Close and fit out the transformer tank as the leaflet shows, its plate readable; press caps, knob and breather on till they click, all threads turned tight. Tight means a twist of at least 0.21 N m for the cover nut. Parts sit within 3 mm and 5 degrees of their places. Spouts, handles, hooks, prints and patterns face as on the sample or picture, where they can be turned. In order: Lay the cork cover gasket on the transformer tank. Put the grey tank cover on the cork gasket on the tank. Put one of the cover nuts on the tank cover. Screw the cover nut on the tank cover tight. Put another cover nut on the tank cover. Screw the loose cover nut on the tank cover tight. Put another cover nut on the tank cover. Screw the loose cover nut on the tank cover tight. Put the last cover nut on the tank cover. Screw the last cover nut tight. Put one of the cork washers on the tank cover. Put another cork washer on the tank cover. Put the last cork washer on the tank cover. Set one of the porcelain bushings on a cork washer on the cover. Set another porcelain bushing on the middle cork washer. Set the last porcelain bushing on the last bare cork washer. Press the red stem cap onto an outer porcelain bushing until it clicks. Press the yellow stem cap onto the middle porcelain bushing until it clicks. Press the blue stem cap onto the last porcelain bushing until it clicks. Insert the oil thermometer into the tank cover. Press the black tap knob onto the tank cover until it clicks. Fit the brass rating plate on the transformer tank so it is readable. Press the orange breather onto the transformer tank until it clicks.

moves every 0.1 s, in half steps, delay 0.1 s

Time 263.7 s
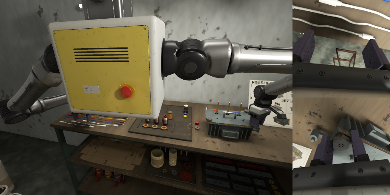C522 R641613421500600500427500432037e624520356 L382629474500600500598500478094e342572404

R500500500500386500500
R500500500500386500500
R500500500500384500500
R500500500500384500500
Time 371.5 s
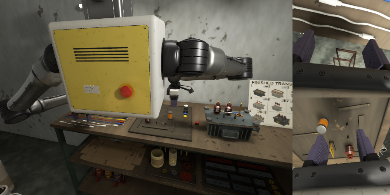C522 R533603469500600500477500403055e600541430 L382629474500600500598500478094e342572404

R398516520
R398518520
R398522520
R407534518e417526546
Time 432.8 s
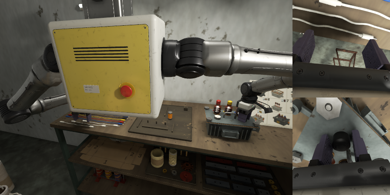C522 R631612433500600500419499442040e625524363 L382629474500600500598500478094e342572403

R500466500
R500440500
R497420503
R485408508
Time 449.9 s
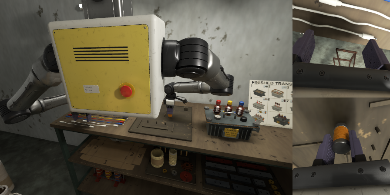C522 R536620486500600500474500403030e592557430 L382629474500600500598500478094e342572403

R513404495e531450499
R524402489e536450490
R540408483e543452477
R554416476e548454465
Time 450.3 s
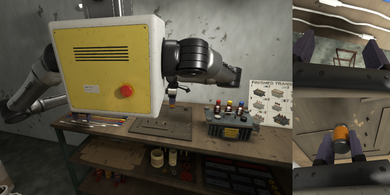C522 R543600483500600500474500403030e600546427 L382629474500600500598500478094e342572403

R568428473e553452454
R578438468e554460441
R585450464e551462436
R587460461
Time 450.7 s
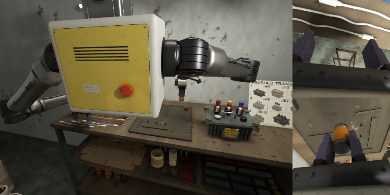C522 R560587476500600500474500403030e611537415 L382629474500600500598500478094e342572403

R593466461
R593472461
R594478459
R594480459
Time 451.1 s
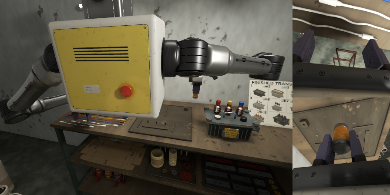C522 R578582468500600500474500403030e620531398 L382629474500600500598500478094e342572403

R596480460
R596482460500498500500
R597484459
R597484459
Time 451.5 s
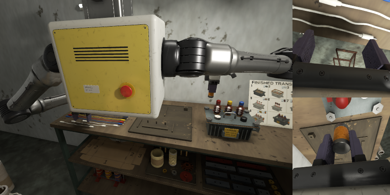C522 R599578460500600500475500403030e624526382 L382629474500600500598500478094e342572403

R596484460
R596484460
R594486459
R596488458
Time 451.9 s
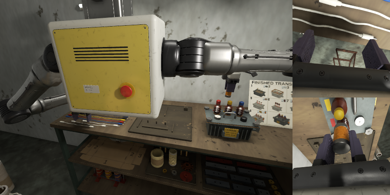C522 R620575451500600500475500403030e625521370 L382629474500600500598500478094e342572403

R597496459
R597504459
R595516462
R590532461
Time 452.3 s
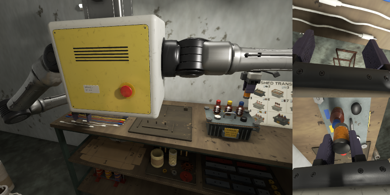C522 R641576442499600500475500403030e625519362 L382629474500600500598500478094e342572403

R579552467
R567570472
R544586481
R526594489
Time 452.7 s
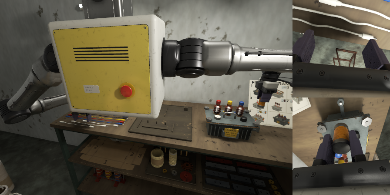C522 R656590436499600500475500403030e625521363 L382629474500600500598500478094e342572403

R511596497e500524527
R503586500e500520530
R499564501
R499544501
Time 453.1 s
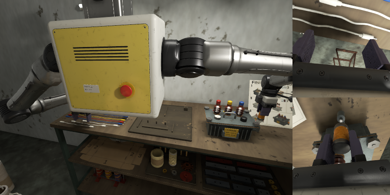C522 R657608435500600500475500403030e625526369 L382629474500600500598500478094e342571403

R499522499
R499506501
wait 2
R500500500
R500504500
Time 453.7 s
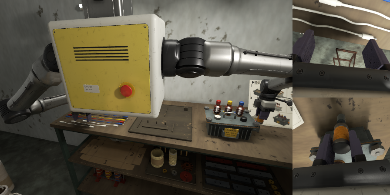C522 R657611435500600500475500403030e625527370 L382629474500600500598500478094e342571403

R500508500
R500512500
R500512500
R501510501
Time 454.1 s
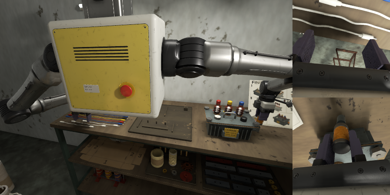C522 R657613435500600500475500403030e625528371 L382629474500600500598500478094e342571403

R501510501
R500510500
R500510500
R500510500
